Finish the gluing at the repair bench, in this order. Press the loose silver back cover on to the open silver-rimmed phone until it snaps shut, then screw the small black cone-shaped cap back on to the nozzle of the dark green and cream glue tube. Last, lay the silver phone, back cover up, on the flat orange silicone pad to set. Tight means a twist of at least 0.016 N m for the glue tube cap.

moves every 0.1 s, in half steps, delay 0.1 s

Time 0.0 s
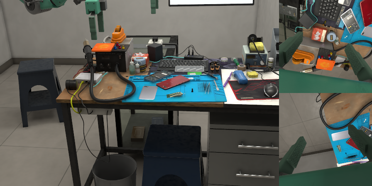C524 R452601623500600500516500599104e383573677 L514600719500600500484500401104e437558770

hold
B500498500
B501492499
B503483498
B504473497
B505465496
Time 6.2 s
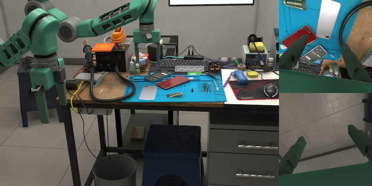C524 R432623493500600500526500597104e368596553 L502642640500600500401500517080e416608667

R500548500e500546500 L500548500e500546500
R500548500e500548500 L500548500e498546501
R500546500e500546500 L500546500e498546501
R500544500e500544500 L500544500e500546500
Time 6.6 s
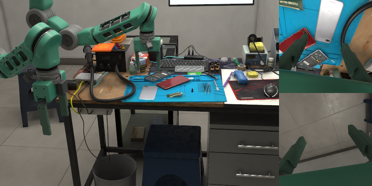C524 R432631493500600500526500597104e368603553 L502650640500600500401500516080e416615667

R500542500e500542500 L500542500e500544500
R500540500e500540500 L500540500e500542500
R500528500e501532497 L500528500e503536501
R500514500e501518497 Le503520501
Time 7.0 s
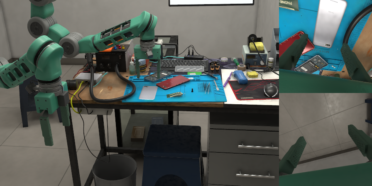C524 R432640493500600500526500597104e368612553 L502659640500600500401500517080e416624667

Re502506499
hold
hold
hold
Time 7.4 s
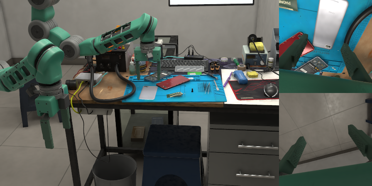C524 R432641493500600500526500597104e368614553 L502660640500600500401500517080e417626667

hold
L499518492
L497536484
L495550480
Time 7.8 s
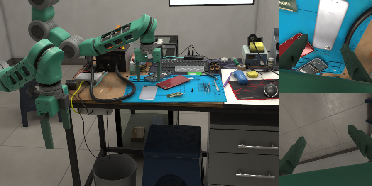C524 R432641493500600500526500597104e368614553 L502662639500600500401500517080e417627667

L497548479
L497544484
L498534490
L499526494
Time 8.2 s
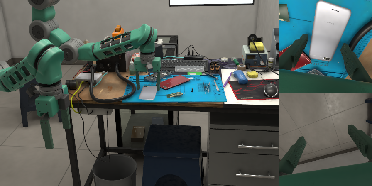C524 R432641493500600500526500597104e368614553 L501672635500600500401500517080e415630666

L501522497
L500514500
hold
L498508501500500500485
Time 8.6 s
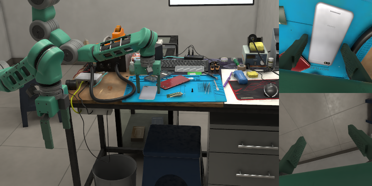C524 R432641493500600500526500597104e368614553 L502674635500600500401500517079e415631666

hold
hold
hold
hold
hold
